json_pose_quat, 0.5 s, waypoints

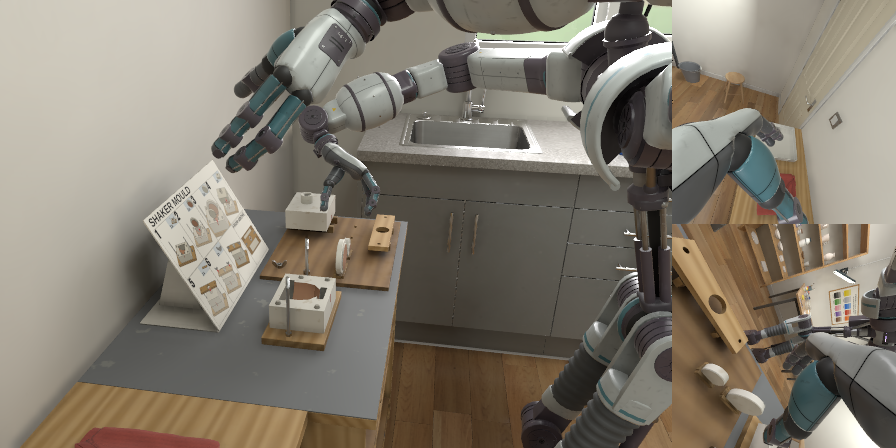R 605 -276 176, -1 67 -74, -100 -2 0, 97, tips 22 0 153, 30 116 155, 6 117 154. L 600 499 606, 78 -4 -63, 19 -94 29, 119, tips 21 14 152, 30 -130 154, 6 -130 154. Base. Camera 345 1180 787, 18 -90 -41, -98 -20 1
{"right": {"position": [0.605, -0.276, 0.176], "rotation": [0.252, -0.665, 0.655, 0.256], "gripper": 0.097, "thumb": [0.022, 0.000, 0.153], "index": [0.030, 0.116, 0.155], "middle": [0.006, 0.117, 0.154]}, "left": {"position": [0.600, 0.499, 0.606], "rotation": [0.095, 0.889, 0.150, 0.421], "gripper": 0.119, "thumb": [0.021, 0.014, 0.152], "index": [0.030, -0.130, 0.154], "middle": [0.006, -0.130, 0.154]}, "base": [0.000, 0.000, 0.000]}

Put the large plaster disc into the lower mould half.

{"right": {"position": [0.605, -0.270, 0.130], "rotation": [0.256, -0.666, 0.653, 0.254], "gripper": 0.057, "thumb": [0.022, 0.020, 0.153], "index": [0.030, 0.095, 0.155], "middle": [0.006, 0.096, 0.154]}, "left": {"position": [0.600, 0.499, 0.607], "rotation": [0.095, 0.889, 0.150, 0.422]}}
